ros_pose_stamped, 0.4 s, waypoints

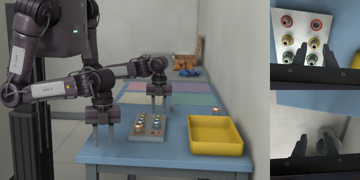R 342 -301 74, 0 1 -100, 93 37 0, 35. L 441 147 61, 0 0 -100, 99 16 0, 34. Base. Camera 698 -1256 493, -25 94 -23, 97 25 0
right_pose: {position: {x: 0.3421, y: -0.3014, z: 0.0743}, orientation: {x: -0.561, y: -0.828, z: -0.003, w: 0.002}}
right_gripper: {position: 0.0354}
left_pose: {position: {x: 0.4409, y: 0.1473, z: 0.0607}, orientation: {x: 0.646, y: 0.763, z: 0.000, w: 0.001}}
left_gripper: {position: 0.0345}
base: {forward: 0.0000, left: 0.0000, turn_left: 0.000}

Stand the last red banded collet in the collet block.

right_pose: {position: {x: 0.3421, y: -0.3009, z: 0.0745}, orientation: {x: -0.561, y: -0.828, z: -0.003, w: 0.002}}
left_pose: {position: {x: 0.4631, y: 0.3018, z: 0.0592}, orientation: {x: 0.644, y: 0.765, z: 0.001, w: 0.001}}
